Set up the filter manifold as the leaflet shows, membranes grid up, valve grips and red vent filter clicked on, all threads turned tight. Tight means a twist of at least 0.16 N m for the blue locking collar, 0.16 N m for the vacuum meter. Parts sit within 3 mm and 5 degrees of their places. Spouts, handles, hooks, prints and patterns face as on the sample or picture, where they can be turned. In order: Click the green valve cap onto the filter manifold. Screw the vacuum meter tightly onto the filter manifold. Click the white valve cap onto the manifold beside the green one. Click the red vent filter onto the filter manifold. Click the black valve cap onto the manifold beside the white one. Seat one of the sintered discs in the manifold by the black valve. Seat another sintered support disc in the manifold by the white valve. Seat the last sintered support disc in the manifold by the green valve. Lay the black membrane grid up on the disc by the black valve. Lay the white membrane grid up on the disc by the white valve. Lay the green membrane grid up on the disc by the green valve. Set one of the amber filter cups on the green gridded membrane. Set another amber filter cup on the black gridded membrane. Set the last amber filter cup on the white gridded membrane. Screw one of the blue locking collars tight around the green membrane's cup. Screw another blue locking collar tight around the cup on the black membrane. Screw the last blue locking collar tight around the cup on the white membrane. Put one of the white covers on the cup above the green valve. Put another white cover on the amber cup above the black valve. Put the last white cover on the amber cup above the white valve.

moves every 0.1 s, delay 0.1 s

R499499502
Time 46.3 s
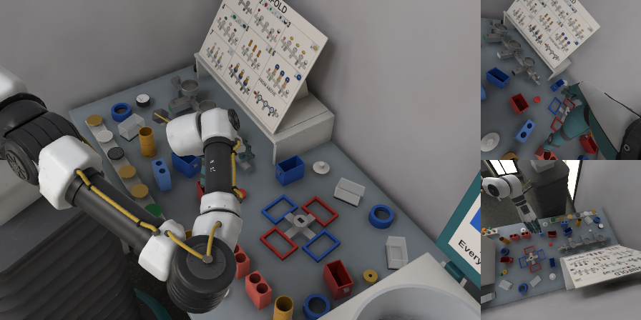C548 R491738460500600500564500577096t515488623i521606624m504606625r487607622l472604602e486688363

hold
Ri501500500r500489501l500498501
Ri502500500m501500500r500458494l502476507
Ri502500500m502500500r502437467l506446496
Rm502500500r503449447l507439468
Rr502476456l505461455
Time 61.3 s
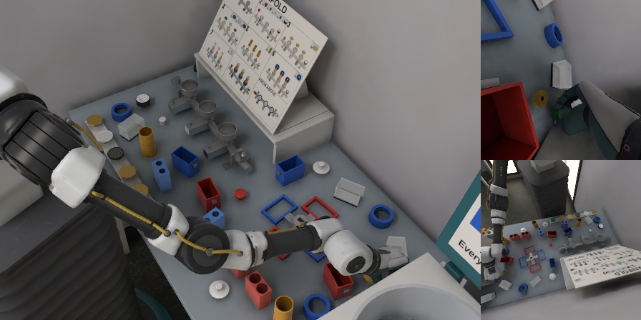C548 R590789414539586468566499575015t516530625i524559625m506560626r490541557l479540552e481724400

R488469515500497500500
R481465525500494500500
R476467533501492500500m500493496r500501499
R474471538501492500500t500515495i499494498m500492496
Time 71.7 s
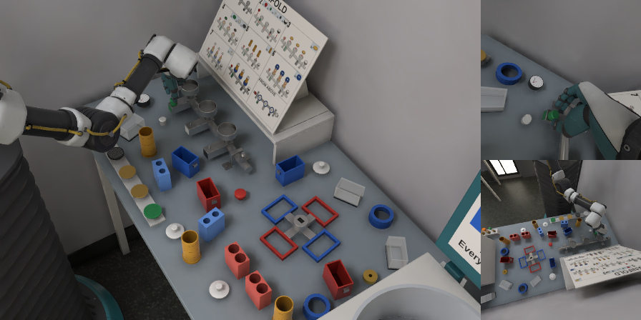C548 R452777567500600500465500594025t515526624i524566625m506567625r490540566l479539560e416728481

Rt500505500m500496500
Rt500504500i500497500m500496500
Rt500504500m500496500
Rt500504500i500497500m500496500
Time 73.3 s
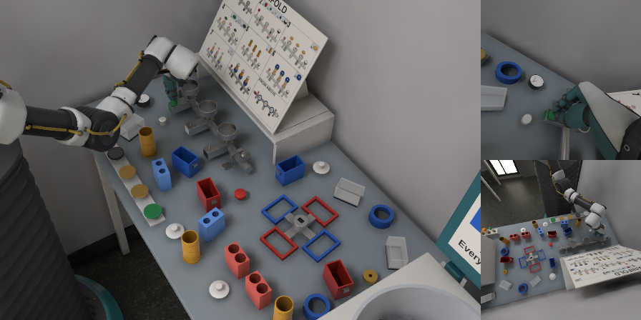C548 R452778567500600501466500594000t516542625i524552626m506551625r490540566l479539560e416727481

R499509499l500500497
R499511499r500500497
R499513499r500501498l500501498
R498516500
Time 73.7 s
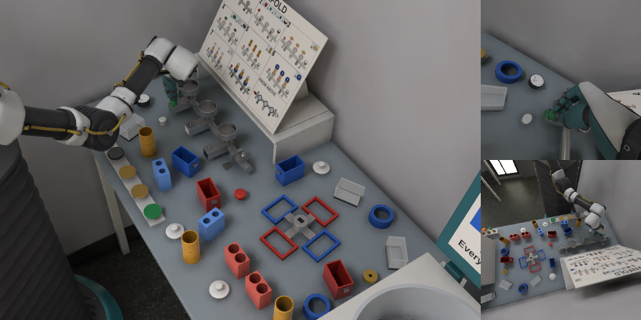C548 R452778567501600501466499594000t516541625i524554625m506550625r490540563l479539557e416727481

R499518500
R499521500
R499523499
R501501503500500500500
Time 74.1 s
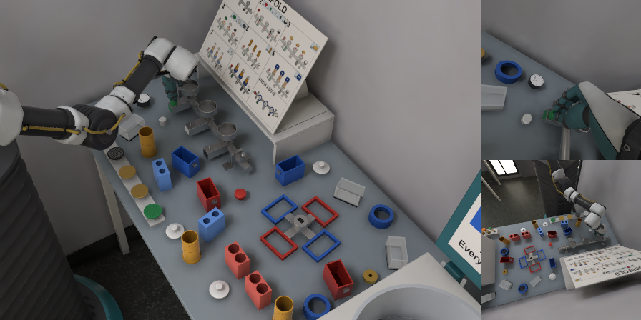C548 R452778567501600502466499594000t516540625i524554625m506549624r490541561l478540556e416726482

hold
R501502503500500500500
hold
hold
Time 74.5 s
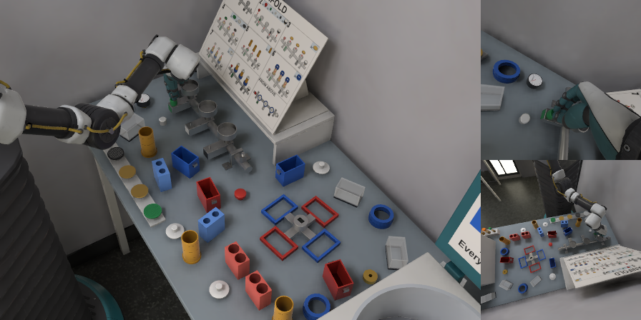C548 R453778568501600501466500594000t519540625i523552624m506548624r490541561l478540556e416727482

hold
R498497502
R498493502
R498492502
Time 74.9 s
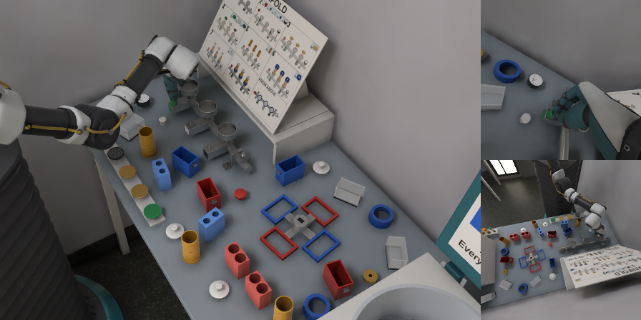C548 R452778567501600501466500594000t517541625i523552624m506548624r490541561l478540556e416727482

Rt499504498i500500501m500500501r500500499l501500499
Rt499504499
Ri500499500
Rm500500499
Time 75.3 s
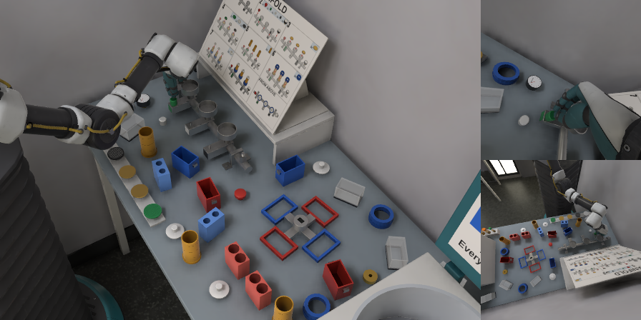C548 R452776568501600501465499594000t517543624i524554626m506549625r490541561l479540555e416727482

Rm500499499
R499497499t499501499i500501500m500502500
R499495499t498488501i500512501m501514502r500500502l500500502
R496491500t498474501i502519501m500522502r500498503l500499504
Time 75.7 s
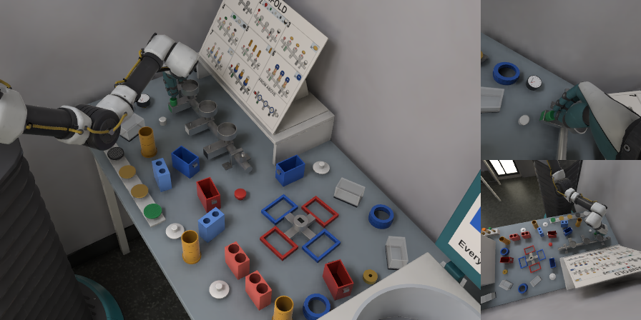C548 R452776568501600501465499594000t517543624i524555625m506550624r490541561l479540555e416727482

R489485502t499471500i500525500m500524500r500498503
R476487507t500479499m499521499r500499503
R461495512l500500501
R452505514499500501500l500500501
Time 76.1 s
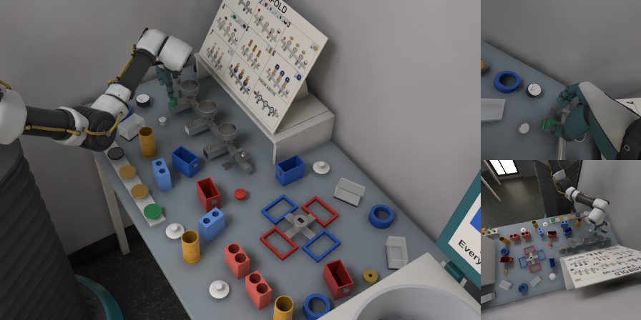C548 R446772570501600501466499594050t515514625i524580626m506578625r490539565l479539559e413728482

R450511515r500501501
R459515512
R476517506
R489515502
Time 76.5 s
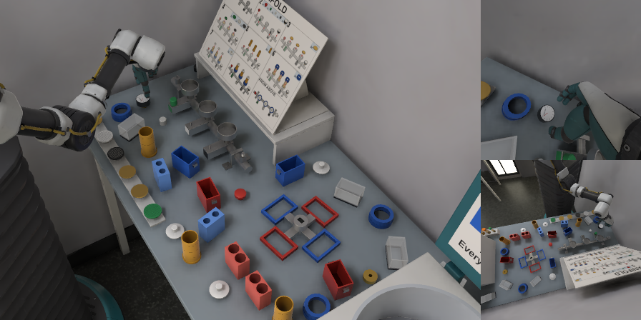C548 R428777576500600500466500594055t515512624i524581626m506582625r490540566l479539560e401731485

R496510500500500500500
R499504500
R499501500
hold
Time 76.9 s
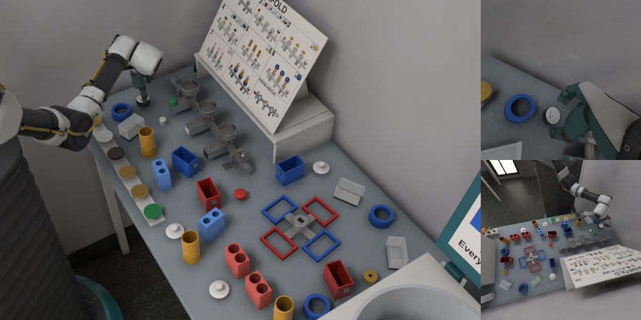C548 R427782576500600500466500594055t515511624i524581626m506582625r490540566l479539560e399732485

hold
hold
R499503499
R498508499
R498512499
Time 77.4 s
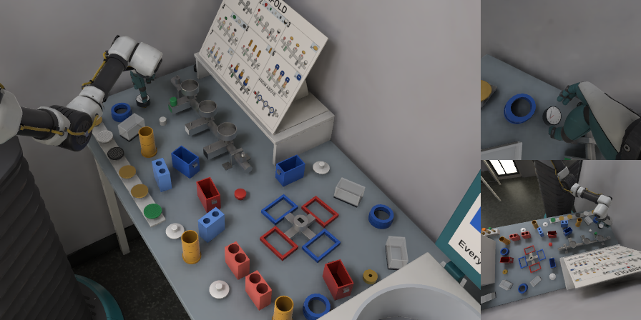C548 R427783576500600500466500594055t515511624i524581626m506582625r490540566l479539560e399732485

R498512500
R499511500
R499507500
R499503499
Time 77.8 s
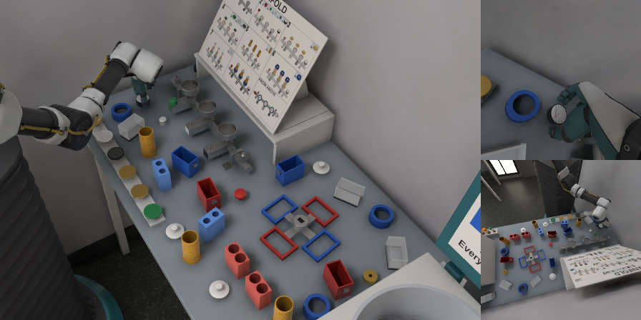C548 R426789576500600500466500594055t515511624i524581626m506582625r490540566l479539560e399731486

hold
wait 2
Rt500506500i500495500m500495500
hold
Ri500495500m500495500
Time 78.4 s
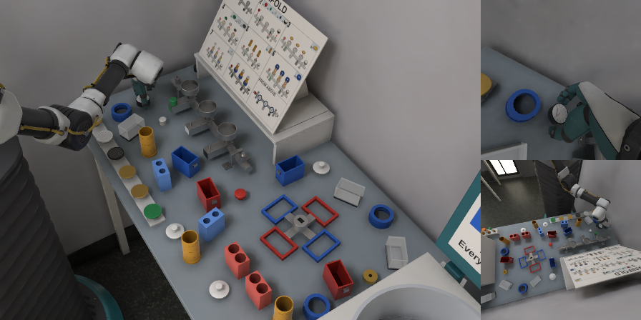C548 R426789576500600500466500594053t515512624i524580626m506581625r490540566l479539560e399731486

Rt500504500i500494500m500495500
Rt500504500i500494500m500495500
Ri500494500m500495500
Rt500499500i500498500m500495500
